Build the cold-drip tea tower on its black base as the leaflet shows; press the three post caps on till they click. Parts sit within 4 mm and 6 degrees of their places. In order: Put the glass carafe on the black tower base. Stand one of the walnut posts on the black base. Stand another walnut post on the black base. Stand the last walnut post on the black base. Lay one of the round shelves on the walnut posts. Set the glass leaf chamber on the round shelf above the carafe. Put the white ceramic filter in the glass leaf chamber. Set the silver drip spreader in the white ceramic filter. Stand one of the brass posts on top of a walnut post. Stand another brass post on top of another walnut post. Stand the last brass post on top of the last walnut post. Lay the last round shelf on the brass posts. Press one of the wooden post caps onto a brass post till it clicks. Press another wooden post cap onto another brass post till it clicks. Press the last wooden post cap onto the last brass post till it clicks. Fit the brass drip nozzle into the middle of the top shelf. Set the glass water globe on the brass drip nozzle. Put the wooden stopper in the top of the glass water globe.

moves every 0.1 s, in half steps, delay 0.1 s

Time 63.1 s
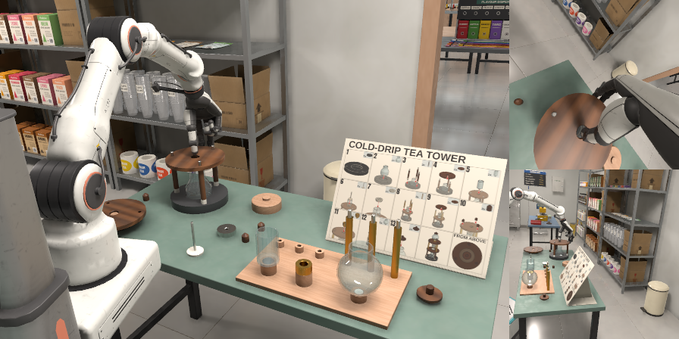C524 R445638622499595470518529594090t523527678i533639678m506638678r486557593l470555584e422534514

R501482498
hold
Ri499500500
R499500497
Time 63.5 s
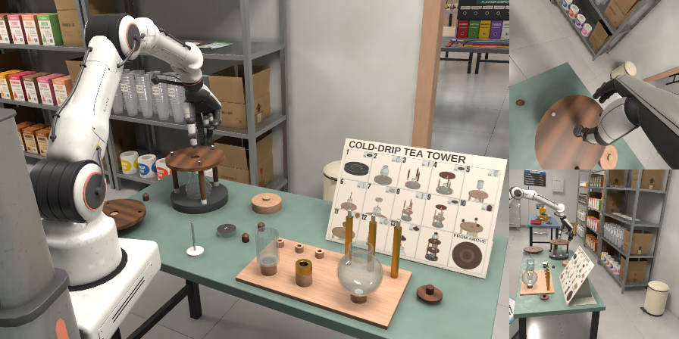C524 R445634623499595470518529594090t523527678i531638678m506638678r486557593l470555584e422533513

hold
hold
R506488485502498501500t499489498i504493500m503494500
R515476470505494503500i504488500m503489500
R529462445510490503500t499492499i502487500m502488500
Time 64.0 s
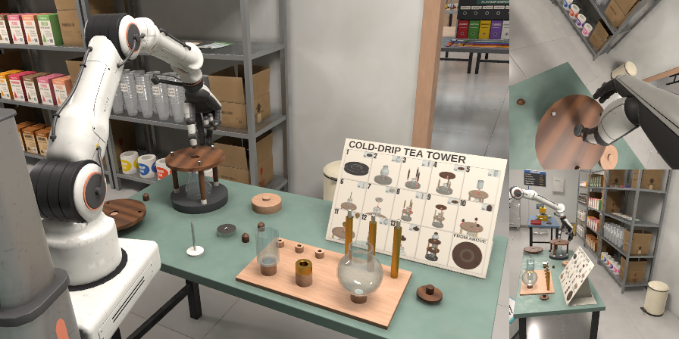C524 R445634622499595470518530594090t522525678i531636678m507637678r486557593l470555584e422532512

R540456426510486503500i500487500m501488500
R546458409510486503500i500493500m500488500
R547468402510486503500i500494500m500495500
R546480400510488503500t500498500i500499500m500501500
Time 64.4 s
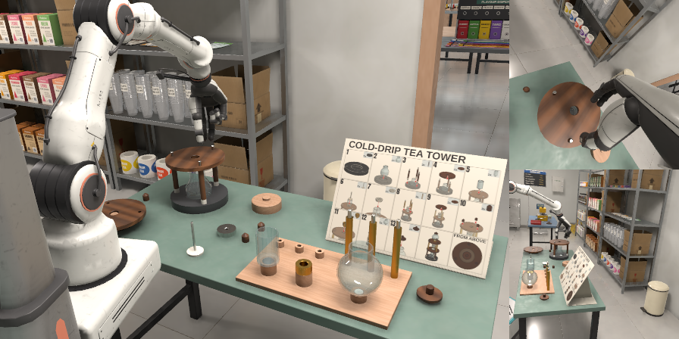C524 R453625607500597478508522597082t521517677i533620678m509620678r486557593l470555584e424520497

R547490398508490502500t500505500i500496501m500499500r500500499l500500499
R547500395505492503500t500501500i500498500r500500501l500500501
R547506395505492503500t500504500i500497500r499500500l500500499
R545510394505494503500t500498500i501500500m500498500r500500501l500500501
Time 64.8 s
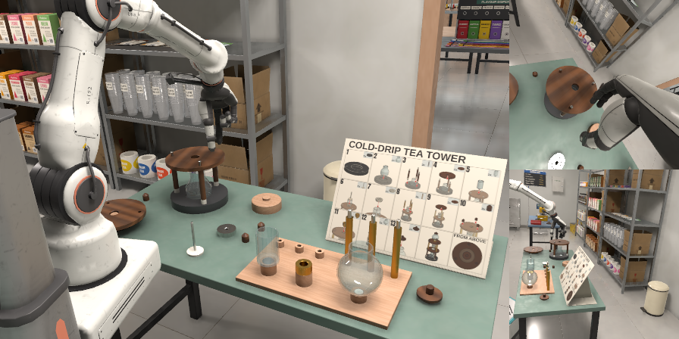C524 R463623586500599486500514599076t521519677i533616678m509618678r486557593l470555584e423512480

R545514394504494500500i500501500
R544518396503496499500
R545520399502496501500l501500500
R546522397502496501500t500499500
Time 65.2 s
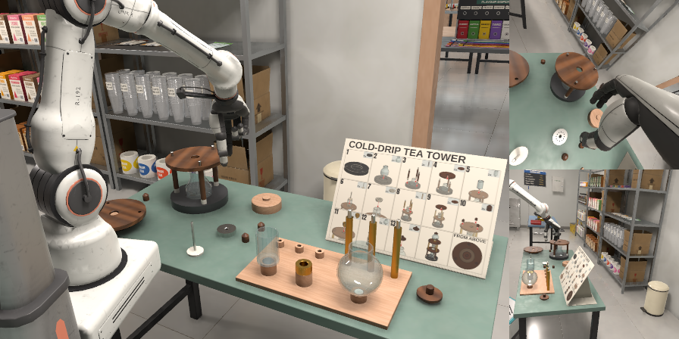C524 R473626564500600491495509600077t521518677i534616678m509616678r486557594l469555585e421509468

R546522397502496501500
R543524398502496501500
R543524398502496501500
R545526399502496501500
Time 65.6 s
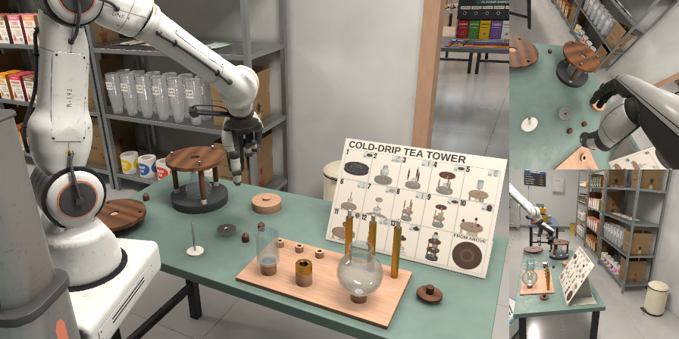C524 R483631542500600495492505600078t521517677i533616678m509616678r486557594l470555585e421508462

R545526399
R545528399500498500500
R544530400500498500500
R541530406500498500500
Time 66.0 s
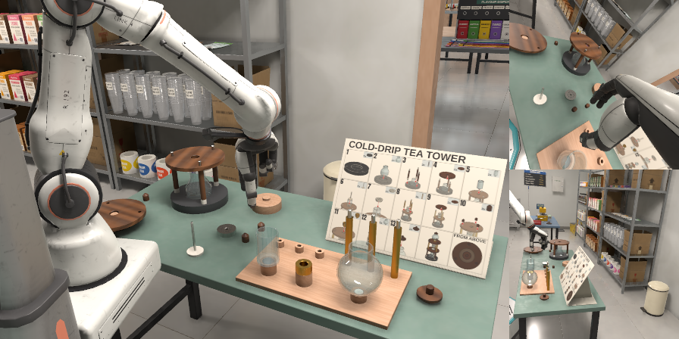C524 R492636520500600499490501600078t521517677i533616678m509616678r486557594l470555585e425508458

R537530415499498502500
R529528438499498502500
R519522460
R508512482
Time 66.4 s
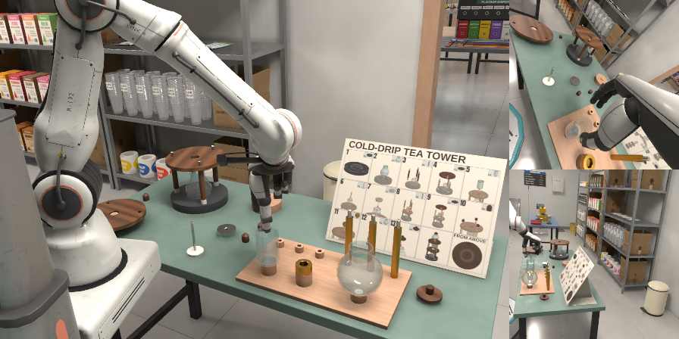C524 R500642503500600501489499599078t521517677i533616678m509616678r486557594l470555585e433510456

R503504495
R500500500
hold
hold
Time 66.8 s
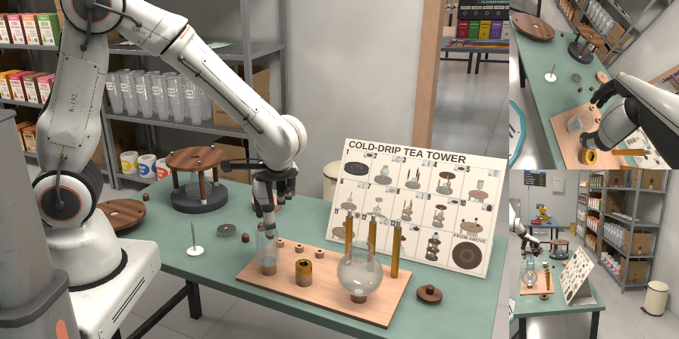C524 R501644500499600500489500599078t521517677i533616678m509616678r486557594l470555585e435511456

hold
hold
R499500502
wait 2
R497498501
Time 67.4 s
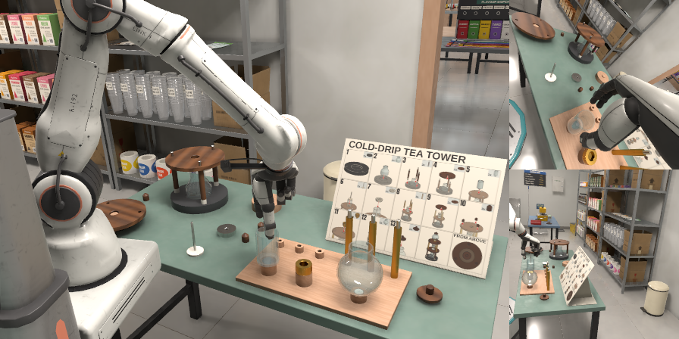C524 R501644501500600500489500599078t521517677i533616678m509616678r486557594l470555585e435511456

hold
R497506501t500505500i500495500m500495500
R498522499501498498500
R498538499t500505500i500495500m500495500
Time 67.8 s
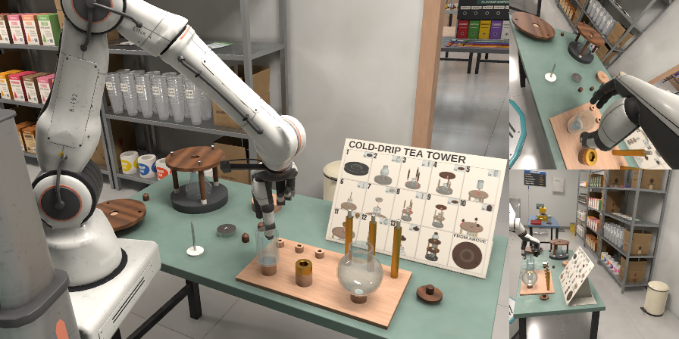C524 R501645501500600500489500599073t521519677i533614678m509613678r486557594l470555585e435511456

R500548500t500504500i500495500m500495500
R499548502t500504500i500495500m500495500
R497538501t500504500i500495500m500495500
R498524499t500504500i500495500m500495500
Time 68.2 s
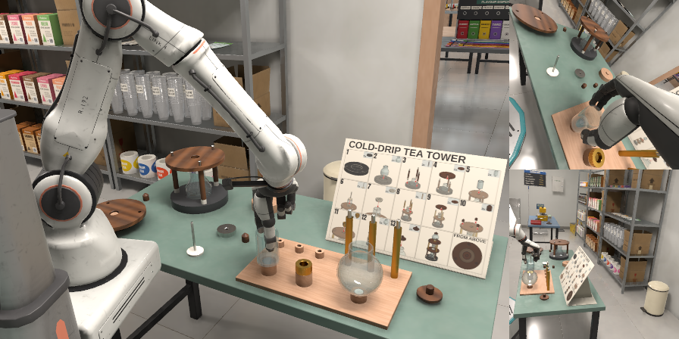C524 R501655501500600500488500599061t521525677i533607678m509607678r486557594l470555585e442513457

Rt500504500i500495500m500495500
Rt500504500i500495500m500495500
R497498501t500504500i500495500m500495500
Ri500499500m500499500
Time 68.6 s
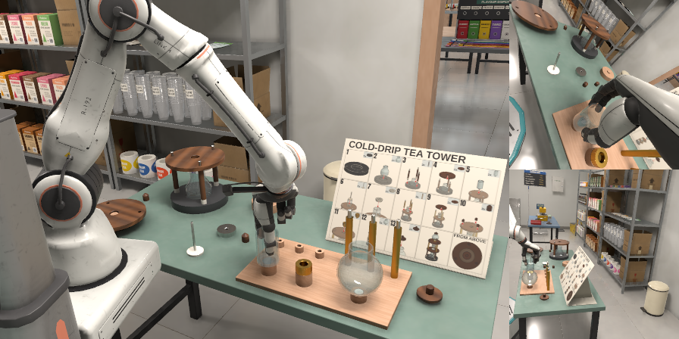C524 R501658501500600500488500599052t522528677i534602678m509601678r486557594l470555585e445515457

Rt501511498i500497499m500497498r500500497l500501497
Rt501518496i499493498m500494497r500500496l501500496
Rt501519496i499491498m500492497r500500496l501501496
Rt501518496i499489498m500490497r500500496l501501496
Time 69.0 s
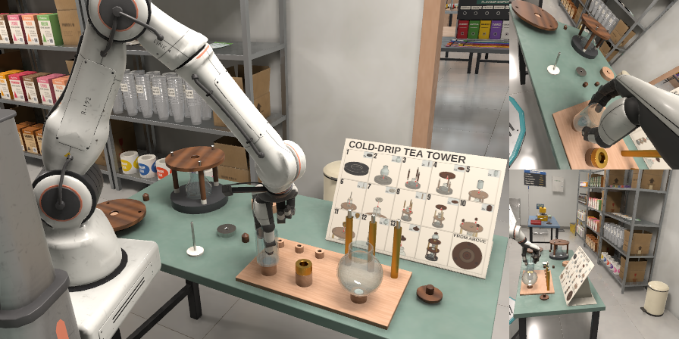C524 R501658501500600500488500599050t522530676i534602678m509601677r486557591l470556582e445514457

Rr500500496l501501496
Rt501518497r500501496
R500488500r500501496l500501497
R500470500
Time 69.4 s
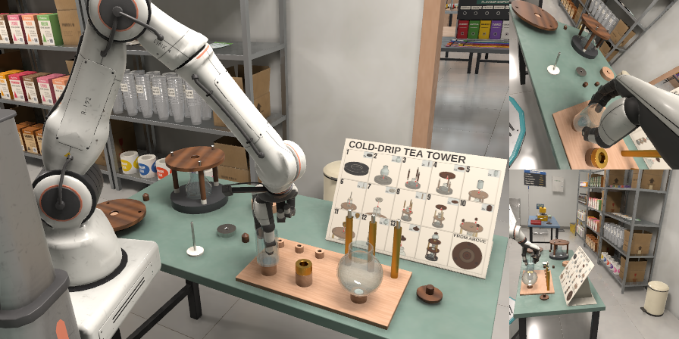C524 R501657501500600500488500599049t521530676i534601678m509600677r486558586l471557577e445514457

R498454499t502519496m500491498r499501496l500501497
R498446499
R495452509r499501497l500501497
R489464524
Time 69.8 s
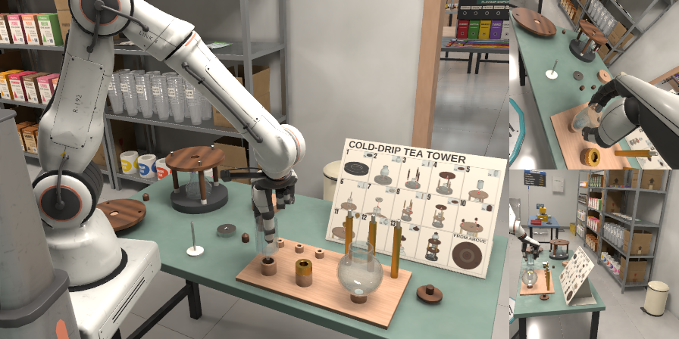C524 R501648501501600500488500599049t521530676i534601678m509600678r486558581l470558574e438512456

R478468545499498502500r500502498l500501499
R468464567
R461462584500496500500
R460462590
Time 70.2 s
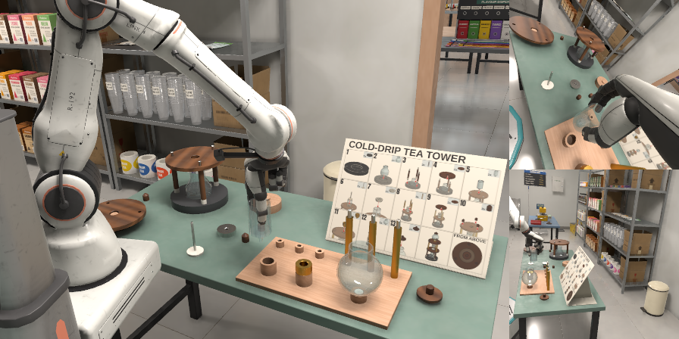C524 R496641512500600499487501599049t521530676i534601678m509600678r486560580l469559572e431510458

R460462590503496499500
R458462593
R459462592502498501500
R459462592502496501500
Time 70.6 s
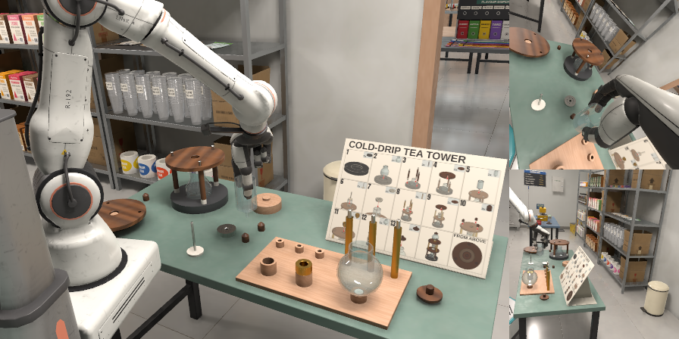C524 R487633532500600499484501599049t522530676i534601678m509600678r486560579l469559572e424508460

R460462593
R460462593504496500500
R459460592504496500500
R460458590
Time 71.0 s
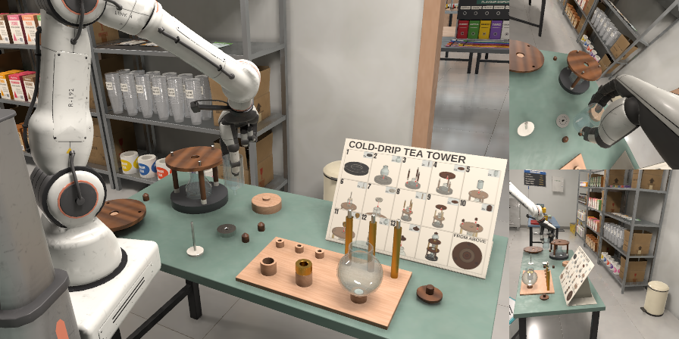C524 R478625552500600499481501598049t522530676i534601678m509600678r486560579l469559572e422508463

R462458589503496499500
R461458591
R460460590503496502500
R457464591503494502500
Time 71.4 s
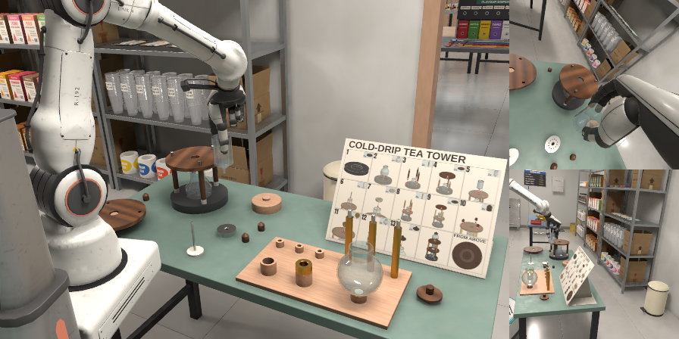C524 R469616572501600499479501598049t522530676i534601678m509600678r486560579l469559572e422509468

R455470590503494499500
R448478590503494499500
R442488589504494500500
R439500585504492500500
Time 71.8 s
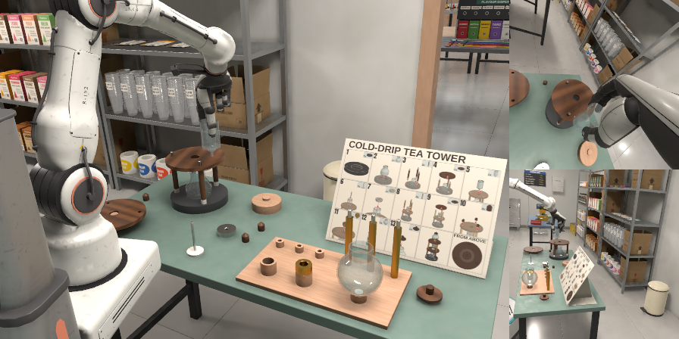C524 R459611592501600499474501597049t522530676i534601678m509600678r486560579l469559572e423511477

R441510579503492499500
R443518571503494499500
R454522556503494502500
R469522538t503519496r499501500
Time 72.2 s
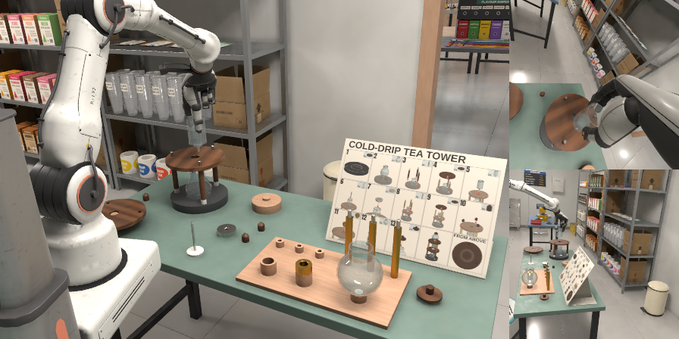C524 R446614609501600499469502595049t522530676i534601678m509600678r486560579l469559572e423515488

R485516519504498500500
hold
R501500498
hold
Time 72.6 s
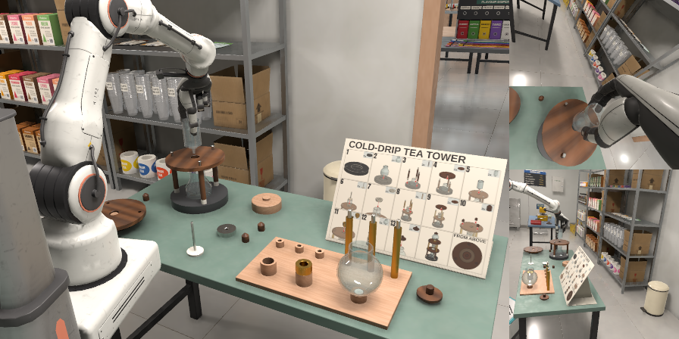C524 R442617613501600500468500595049t523530677i534601678m509600678r485561580l469560572e423518492

hold
hold
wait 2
R502496497
hold
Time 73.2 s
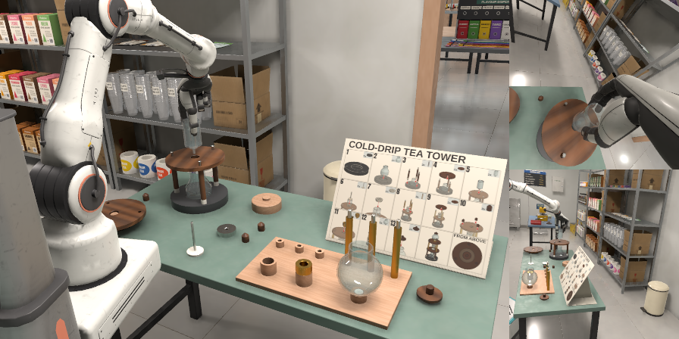C524 R443617613501600501468500595049t523530677i534601678m509600678r485561580l469560572e423517492

hold
hold
R502502497
R502506497498500499500
R502510497
